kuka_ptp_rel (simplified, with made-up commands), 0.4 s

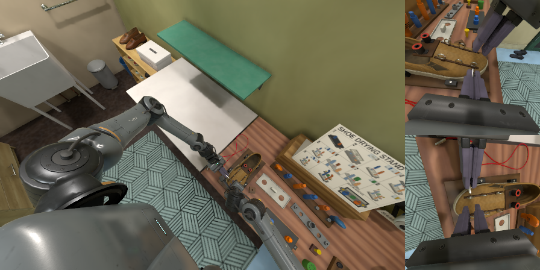R joints 37 31 -86 105 -34 -62 -152, 368 -35 106, 40 15 -91, 91 5 41, 14. L joints 51 36 -110 82 -5 17 -147, 382 31 77, 4 -82 -58, -99 3 -10, 5. Torso joints 772. Base. Camera 201 43 922, 28 30 -91, 72 -69 0

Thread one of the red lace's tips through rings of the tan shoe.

R: PTP_REL {A1 1.99, A2 -4.63, A3 -3.04, A4 -6.39, A5 -1.55, A6 -1.06, A7 3.50}
L: PTP_REL {A1 -2.52, A2 -3.01, A3 1.33, A4 -5.72, A5 2.94, A6 9.28, A7 -0.74}
L: GRIP(0.4)
